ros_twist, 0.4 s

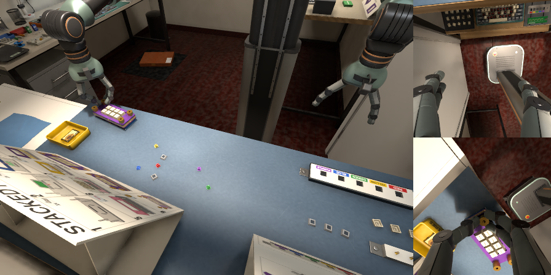R 367 -474 47, 1 0 -100, -80 59 0, 7, tips 0 -12 145, 12 12 146, -12 12 146. L 173 262 62, -1 -1 -100, -13 -99 1, 126, tips 0 75 145, 12 -74 147, -12 -74 147. Base. Camera 749 74 471, -61 -27 -75, -37 93 -3

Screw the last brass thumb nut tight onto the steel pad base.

right_twist: {linear: {x: -0.005, y: -0.003, z: 0.001}, angular: {x: 0.00, y: 0.00, z: -1.63}}
right_gripper: {position: 0.000}
right_thumb: {thumb_x: 0.000, thumb_y: -0.005, thumb_z: 0.004}
right_index: {index_x: 0.000, index_y: 0.004, index_z: 0.002}
right_middle: {middle_x: 0.000, middle_y: 0.005, middle_z: 0.003}
left_twist: {linear: {x: 0.000, y: 0.000, z: 0.000}, angular: {x: 0.00, y: 0.00, z: 0.00}}
left_gripper: {position: 0.126}
left_thumb: {thumb_x: 0.000, thumb_y: 0.000, thumb_z: 0.000}
left_index: {index_x: 0.000, index_y: 0.000, index_z: 0.000}
left_middle: {middle_x: 0.000, middle_y: 0.000, middle_z: 0.000}
cmd_vel: {linear: {x: 0.000, y: 0.000}, angular: {z: 0.000}}
